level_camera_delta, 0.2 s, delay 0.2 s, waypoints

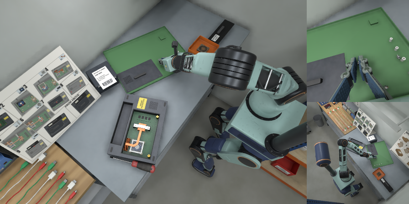R 52 856 679, -33 71 62, 88 0 48, 8. Base. Camera 884, 0 89 45, 100 0 0

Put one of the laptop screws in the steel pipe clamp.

R501481501500501499492 B500500500
